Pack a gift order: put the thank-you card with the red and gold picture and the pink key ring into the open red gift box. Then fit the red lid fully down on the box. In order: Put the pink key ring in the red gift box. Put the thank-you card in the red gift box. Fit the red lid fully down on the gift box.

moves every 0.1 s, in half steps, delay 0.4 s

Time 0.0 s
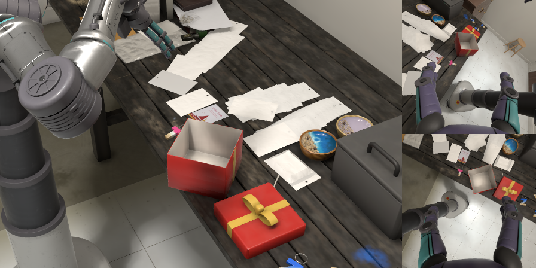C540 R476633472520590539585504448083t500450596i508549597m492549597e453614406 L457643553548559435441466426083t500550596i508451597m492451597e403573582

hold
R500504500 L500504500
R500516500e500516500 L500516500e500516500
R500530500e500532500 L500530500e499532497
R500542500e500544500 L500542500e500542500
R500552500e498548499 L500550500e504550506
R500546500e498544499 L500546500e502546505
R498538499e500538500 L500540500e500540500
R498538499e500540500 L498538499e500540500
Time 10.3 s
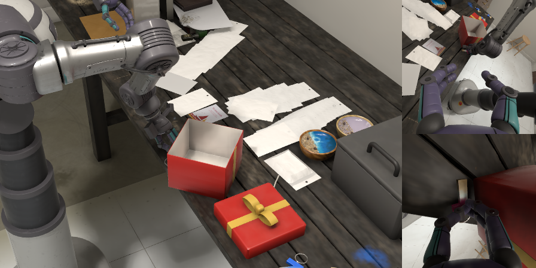C540 R486724503546586480579450466000t500496595i508500596m492500596e478642483 L457670553548559435441466426034t500523596i508478597m492478597e403600582

R490500535
R492500529
R494500519
R497500512
R497500507
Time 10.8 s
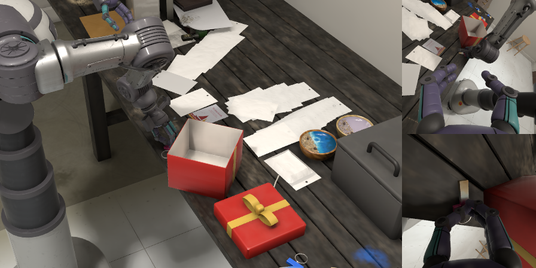C540 R484725510546586480579450466000t500497594i508501597m492501596e476643487 L457670553548559435441466426034t500523596i508478597m492478597e403600582

hold
hold
hold
R501488503503500503500t500499500i500499499m500499499
R500476506507502509500t500493501i500507500m500508500
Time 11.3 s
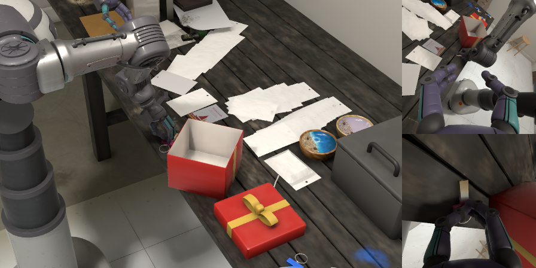C540 R483725515546587480579450466000t500497595i508501597m492501596e474644491 L457670553548559435441466426034t500523596i508478597m492478597e403600582

R501478507512504518500t500486501i500516501m500517501
R504488506517504527500t500484501i500519501m500519501
R507494505519504532500e524500454
R507494505521504533500
R507494505522506531500
R505496504518506529500
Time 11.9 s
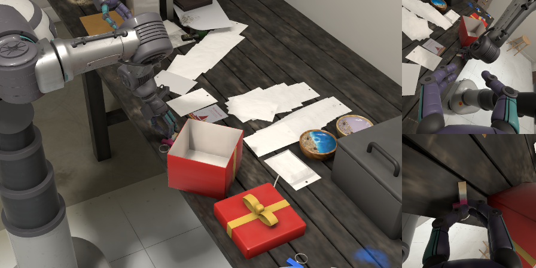C540 R483721517539591484582458462004t500491596i508506597m492506596e476641488 L457670553548559435441466426034t500523596i508478597m492478597e403600582

R505498504512502518500
R503498503504500506500
hold
hold
hold
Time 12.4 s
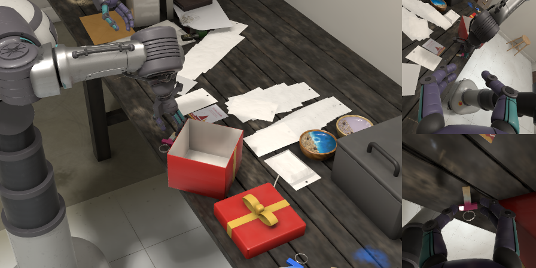C540 R484720518510600501588492453030t500479596i508520597m492520597e481641476 L457670553548559435441466426034t500523596i508478597m492478597e403600582

R503516503496500505500
R506532507492500508500
R505532504493500506500
R502524501
R500512500
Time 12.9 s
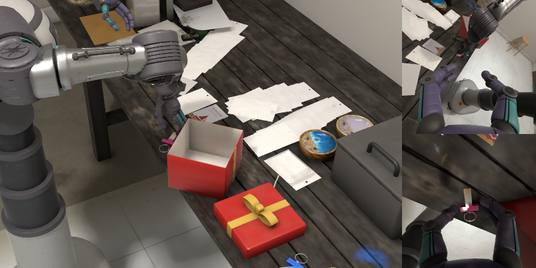C540 R485720519507600502588495453030t500479596i508520597m492520597e481642475 L457670553548559435441466426034t500523596i508478597m492478597e403600582

hold
hold
Rt500501501i500497500m500498500
Rt500504501i500494500m500494500
hold
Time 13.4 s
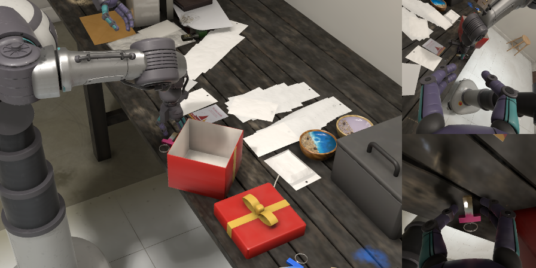C540 R485726520503600498588497453030t500480596i508520597m492520597e480648478 L457670553548559435441466426034t500523596i508478597m492478597e403600582

R501504498t500505500i500494500m500494500
Rt500506500i500494500m500494500
Ri500494500m500494500
Rt500506500i500494500m500494500
Rt500507499i500494499m500494499
Ri500494499m500494499
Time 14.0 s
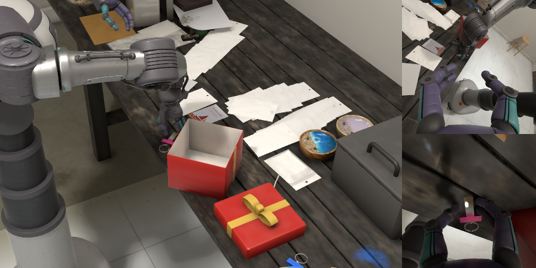C540 R485726520502600499588497453023t500481596i508515597m492515597e480647478 L457670553548559435441466426034t500523596i508478597m492478597e403600582

Rt500507499i500494499m500494499
Ri500495500m500495500
Rt500504499i500499499m500499499
Rt500509497i500496497m500496497
Rt500513495i500493496m500492496
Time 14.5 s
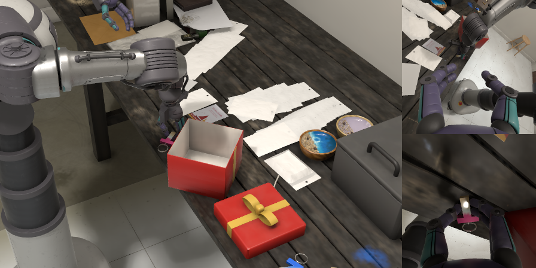C540 R485726520502600499588497453011t500484596i508506597m492506597e480647478 L457670553548559435441466426034t500523596i508478597m492478597e403600582

Rt500514494i500492496m500492496
R501492498t500513495
R501476498501500498500
R501456498502500496500m500492496e508472486
R500438500502500496500
R500424500503500497500
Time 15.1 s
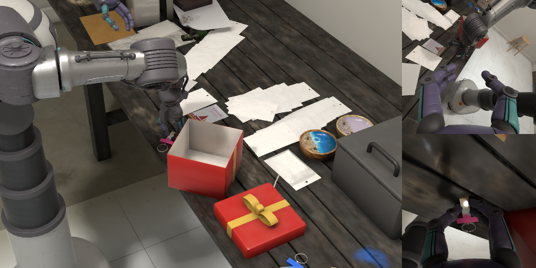C540 R485726520503600499588497453008t500486596i508504596m492505596e480648478 L457670553548559435441466426034t500523596i508478597m492478597e403600582

R500414500504500495500
R500410500504500495500e502444475
R499410497503500497500e499448471
R505414489506504496500e497450466
R512424477507508494500e495454455
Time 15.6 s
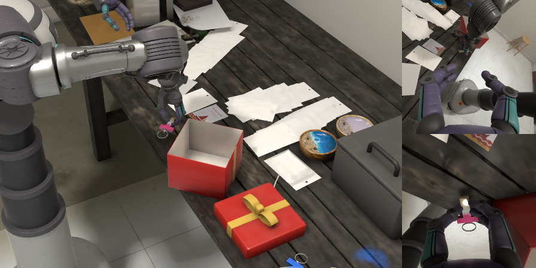C540 R485713520505600500588496453008t500486596i508505596m492505596e481638474 L457670553548559435441466426034t500523596i508478597m492478597e403600582

R526458454509518493500e498472438
R539492434512528492500e500492426
R545508423510530491500e498504421
R546510422509530493500
R544512425507530494500
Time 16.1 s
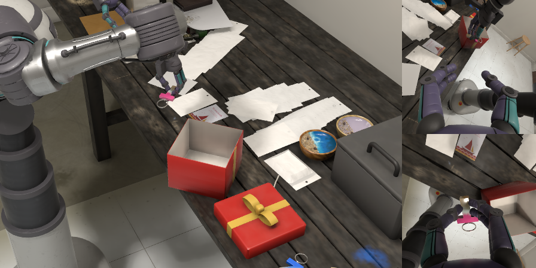C540 R487689517510599505586494450008t500486596i508504596m492505596e481623465 L457670553548559435441466426034t500523596i508478597m492478597e403600582

R541512428502530494500
R534510438502526496500
R527508455501520498500
R515504474501510498500
R506502490
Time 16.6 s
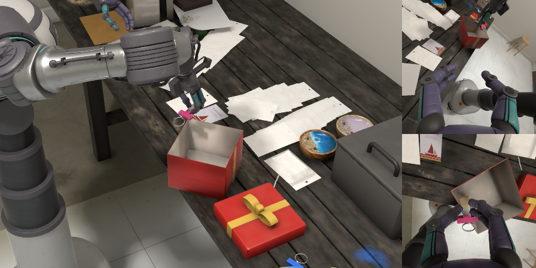C540 R499690498519598510569494428008t500486596i508505596m492505596e480623444 L457670553548559435441466426034t500523596i508478597m492478597e403600582

hold
R500500500
hold
hold
R493518501496512509500
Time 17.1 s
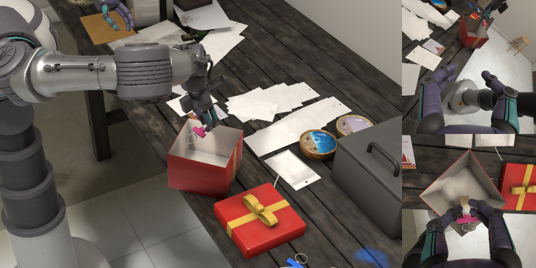C540 R505692487523597509557494418008t500486596i508505596m492505596e478625437 L457670553548559435441466426034t500523596i508478597m492478597e403600582

R488538502493522517500e514522523
R489548500492524518500e514524528
R489558500493520517500e514528530
R494572500496512509500
R498584499
R498576499
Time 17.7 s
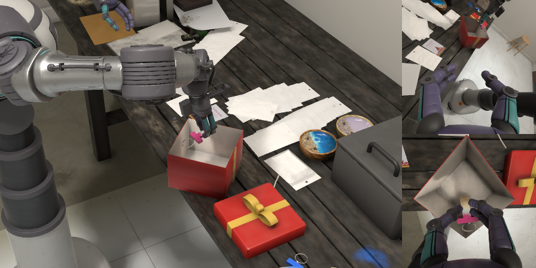C540 R503697487515599503549495413008t500486596i508505596m492505596e479627440 L457670553548559435441466426034t500523596i508478597m492478597e403600582

R498560499
R500546500
R500534500
R500520500
hold
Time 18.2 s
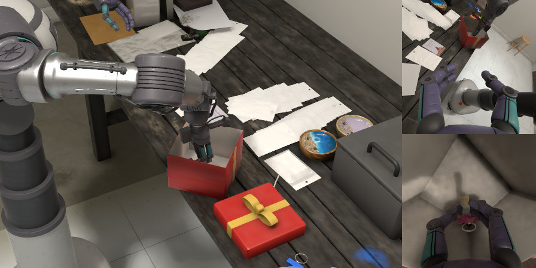C540 R502716487509600500542496409008t500486596i508505596m492505596e483637448 L457670553548559435441466426034t500523596i508478597m492478597e403600582

hold
hold
hold
Rt500509497i500494497m500493497
Rt500503499i500498499m500498499
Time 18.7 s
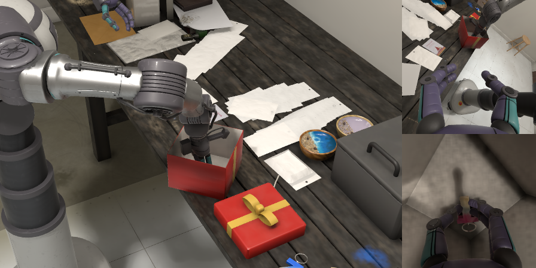C540 R502724487509600500542496409008t500486596i508505596m492505596e483642451 L457670553548559435441466426034t500523596i508478597m492478597e403600582

Rt500499500i500501500m500501500
hold
Rt500499500i500501500m500501500
Ri500501500m500501500
Rt500497500i500503500m500503500
Rt500494500i500508500m500508500
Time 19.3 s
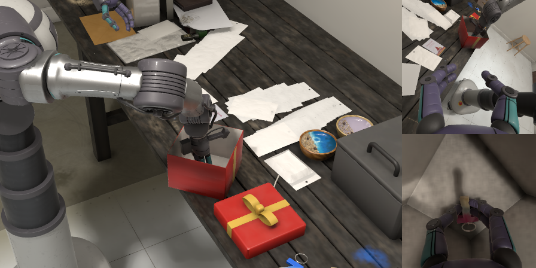C540 R502724487509600500542496409009t500485596i508505596m492505596e483642451 L457670553548559435441466426034t500523596i508478597m492478597e403600582

Rt500492500i500513500m500512500
Rt500495500m500511500
Rt500498500
Rt500501500
R500492500t500502500
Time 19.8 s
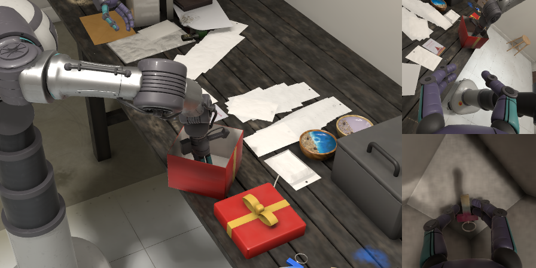C540 R502724487509600500542496409019t500480596i508511596m492511597e483642451 L457670553548559435441466426034t500523596i508478597m492478597e403600582

R500462500e499482482
R500430500
R498408499
R500396500
R502398510502502501500e488452478
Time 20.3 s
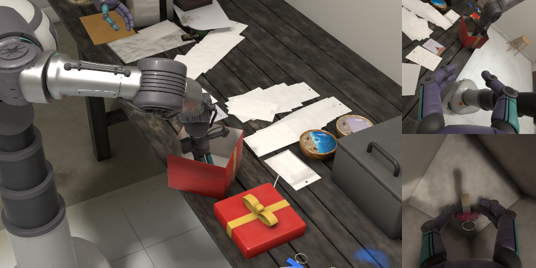C540 R502722487509600500542496409031t500478596i508520596m492520597e483641451 L457670553548559435441466426034t500523596i508478597m492478597e403600582

R502412522504508500500e490464492
R504450543513528499500e499482513
R506486559522546500500e506500526
R506504563523548501500
R505512565522546500500e508498549
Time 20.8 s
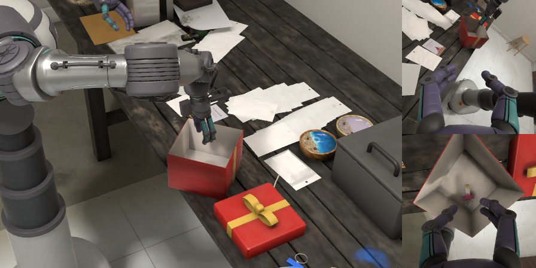C540 R502696489510600501541497409030t500479596i508520596m492520597e480628443 L457670553548559435441466426034t500523596i508478597m492478597e403600582

R498516562519538501500e494452586
R502510548517532501500e478426604
R511502535514530497500e474448589
R510504534512528496500e479476571
R506508544515530500500e480492570
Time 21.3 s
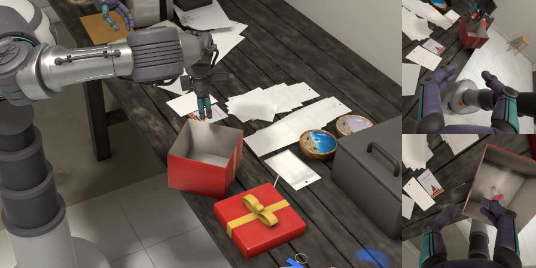C540 R503694505512598515502515401030t500479596i508520596m492520597e482626451 L457670553548559435441466426034t500523596i508478597m492478597e403600582

R505512561522542500500e472500582
R507514570524552499500e468512586
R505514565527554498500
R504518562524550499500
R507528566517538501500
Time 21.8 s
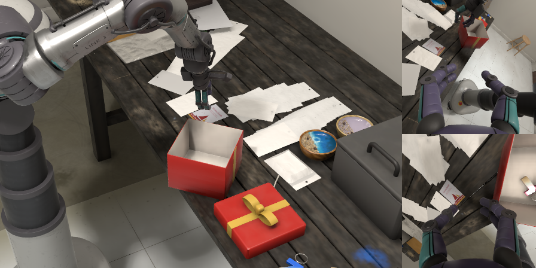C540 R505696517519595525473529408030t500479596i508520596m492520597e476614475 L457670553548559435441466426034t500523596i508478597m492478597e403600582

R505538565513524501500
R503546551506512500500
R501544533
R500526515
R500508504
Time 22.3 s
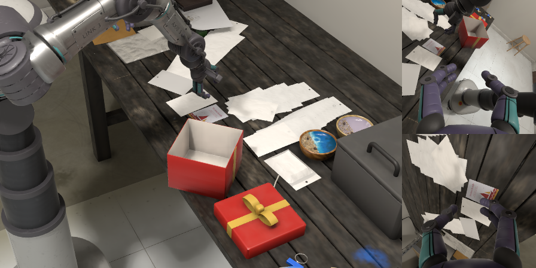C540 R508702536532589532439546435030t500479596i508520596m492520597e467621495 L457670553548559435441466426034t500523596i508478597m492478597e403600582

hold
hold
R503530508
R506560518
R502558516500498500500
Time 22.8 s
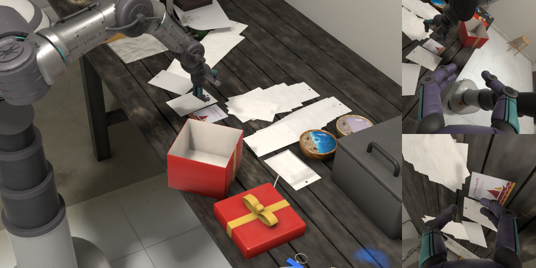C540 R508710543533588533437547438030t500479596i508520596m492520597e465633501 L457670553548559435441466426034t500523596i508478597m492478597e403600582

R502544512
R501534507
R499526502
R498514499
Ri500502501
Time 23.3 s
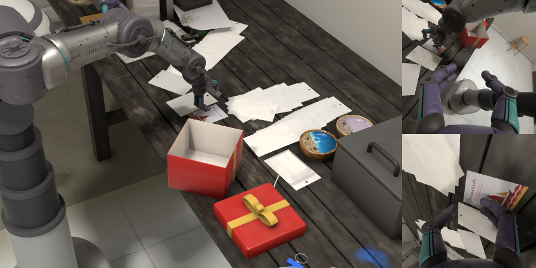C540 R509720546533589533437547437030t500479596i508520596m492520597e464645502 L457670553548559435441466426034t500523596i508478597m492478597e403600582

Rm500503501
Ri500504502m500504502
R498504499i500505502m500505502
R484504491i500506502m500506502
R466504482i500507502
R450502470i500509502m500508502
R439502464i500510502m500509502
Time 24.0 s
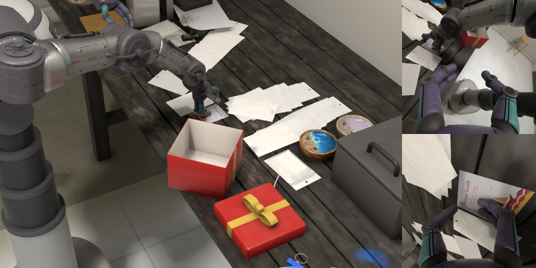C540 R509725546533588533438547437027t500479596i508517596m492517595e463653501 L457670553548559435441466426034t500523596i508478597m492478597e403600582

R434504461i500511502m500510502e508452497
R432504461m500510502e518464484 Le499498502
R432504461i500512502m500511502e525478476
R433504463i500513501m500512502e524484473
R437504465i500514501m500513502e524496473
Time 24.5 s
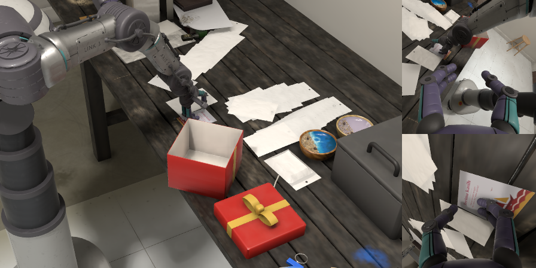C540 R500725541533588533438547437027t500479596i508516596m492517596e463641504 L457670553548559435441466426034t500523596i508478597m492478597e403600582

R441504469m500514502e525504471
R454504476i500514502m500514502e517508479
R468502484i500515502m500515502e513508484
R482490490m500516502e506492492
R493480495i500515501
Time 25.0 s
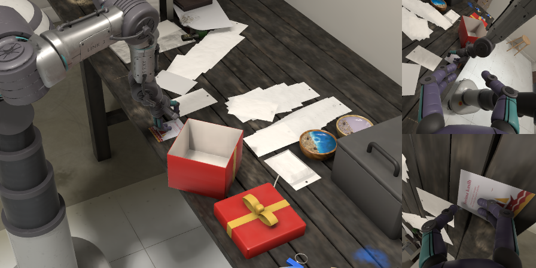C540 R482724531533588533438547438027t500479596i508517596m492517596e469634498 L457670553548559435441466426034t500523596i508478597m492478597e403600582

R498482499m500511500
R499488502i500498499m500500499
Ri500491499m500491499
R498496499i500489499m500490499
Rm500492499
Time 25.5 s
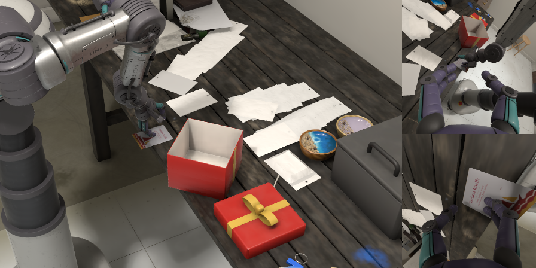C540 R475722527533589533437546437039t500479596i508529598m492528598e471633494 L457670553548559435441466426034t500523596i508478597m492478597e403600582

Ri500496500
R497500497503500497500t500501500i500499500
R482500486512498486500
R464496472525496476500t500507498i500495499m500495499
R455494468531496472500t500501500i500499500m500499500
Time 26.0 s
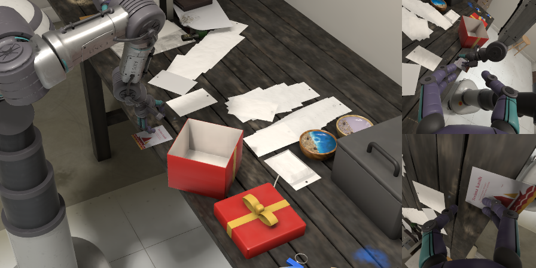C540 R475721527533588533438547437032t500479596i508522597m492522597e471631494 L457670553548559435441466426034t500523596i508478597m492478597e403600582

R455494468531496472500t500504500i500497500m500497500
R457494469532496470500t500498501i500500501m500500501
R460498470532496470500e493580491
R469508476532496470500e488590482
R479520483532498470500e481594473
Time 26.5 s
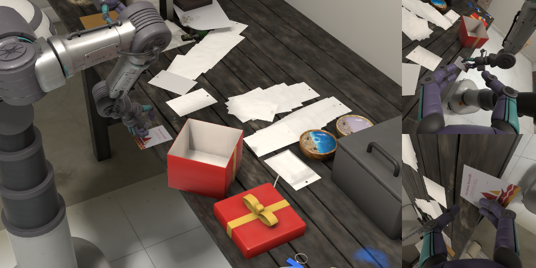C540 R469720522545576547448565445025t500483595i508519596m492518596e474639490 L457670553548559435441466426034t500523596i508478597m492478597e403600582

R488532488533500473500e476592464
R496536494531500472500e471584460
R505532498525500476500e476562464
R516524504518500484500e484540472
R525514513509500493500e498516478
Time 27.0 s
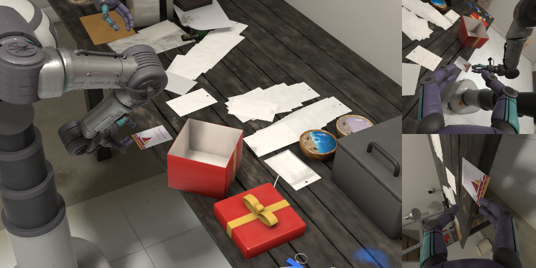C540 R460721516560544567471590467026t500481596i508519597m492518597e472662486 L457670553548559435441466426034t500523596i508478597m492478597e403600582

R529506514e508502482
R518502508e507498488
R506500502
hold
hold
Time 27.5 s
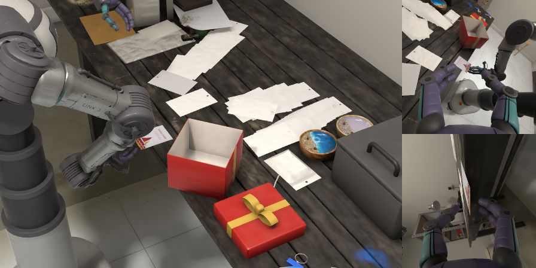C540 R462728516565518574488598487027t500481596i508519597m492518597e467676478 L457670553548559435441466426034t500523596i508478597m492478597e403600582

R500498500t500512500i500489500m500488500
Rt500514499i500488499m500488499
Ri500488499m500488499
Ri500492499m500493499
Rm500496499
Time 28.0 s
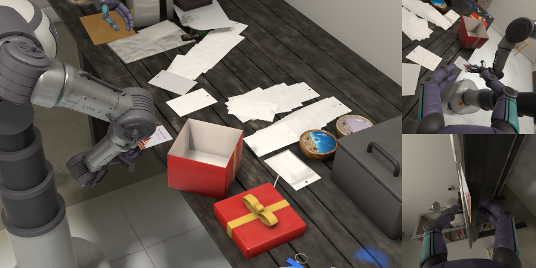C540 R465729517565518574488598487026t500481596i508518597m492518597e468676476 L457670553548559435441466426034t500523596i508478597m492478597e403600582

Rt500501500
hold
hold
R500500500501500498500
hold
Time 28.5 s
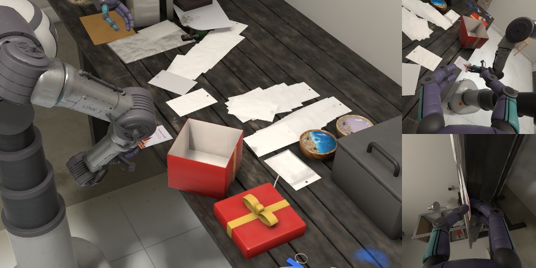C540 R465728517565518574488598487000t500494595i508505597m492505596e468676476 L457670553548559435441466426034t500523596i508478597m492478597e403600582

hold
R500482500493500506500
R502460501486500514500
R506436502477500519500
R506418502472500525500
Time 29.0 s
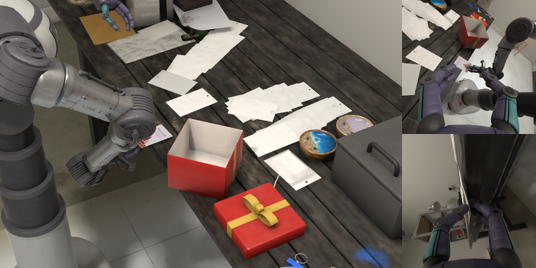C540 R465728517566517574489599487000t500495595i508505597m492505596e468676476 L457670553548559435441466426034t500523596i508478597m492478597e403600582

R505410504469500528500
R505408504468500530500e532378490
R505408504468500530500
R507408503467500527500
R512416496467500527500
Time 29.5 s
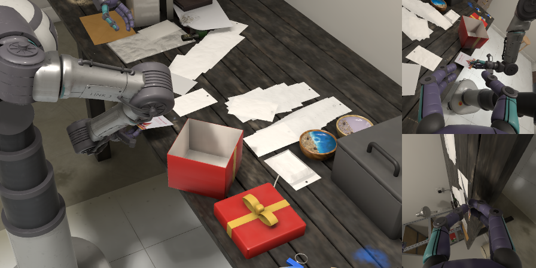C540 R466713518561542568472591469000t500495595i508505597m492505596e477661475 L457670553548559435441466426034t500523596i508478597m492478597e403600582

R518426492469502528500
R530444486477514525500
R539462479485528520500
R551478471491536516500
R560490466495542513500
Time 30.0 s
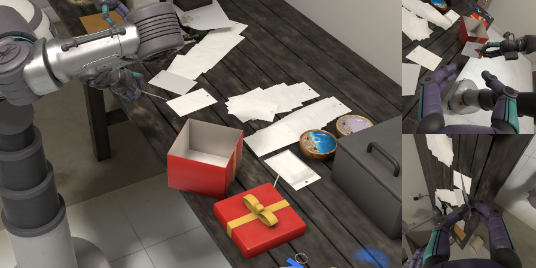C540 R468690518544575549451566444000t500494595i508505597m492505596e481625469 L457670553548559435441466426034t500523596i508478597m492478597e403600582

R564498462495544511500
R565500458495542511500
R567502459495542511500
R566502461495542511500
R566502461495542513500
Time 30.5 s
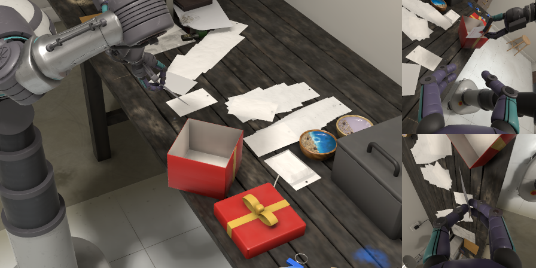C540 R481682510542587528425550457000t500494595i508505597m492505596e477611457 L457670553548559435441466426034t500523596i508478597m492478597e403600582

R566500461495542511500
R561500463494538508500
R550500469494532508500
R529502482498518506500
hold
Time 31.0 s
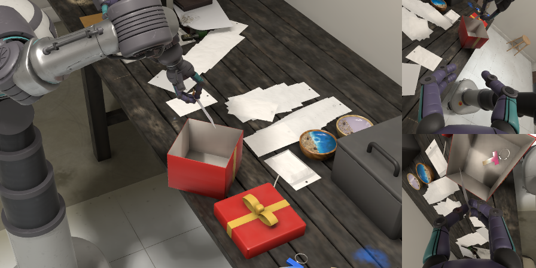C540 R498683500539592509409540486000t500494595i508505597m492505596e476612450 L457670553548559435441466426034t500523596i508478597m492478597e403600582

hold
hold
hold
hold
R489522500
R481548499
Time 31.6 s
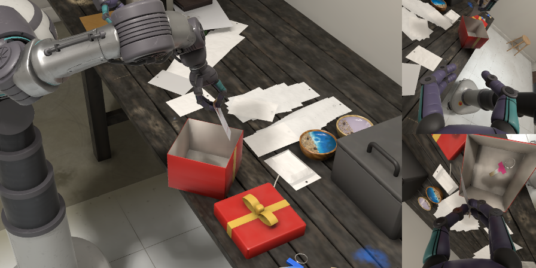C540 R508683493534594498406534506000t500494595i508505597m492505596e477614449 L457670553548559435441466426034t500523596i508478597m492478597e403600582

R487566499
R496574500
R498566499
R500554500
R500544500
R500534500
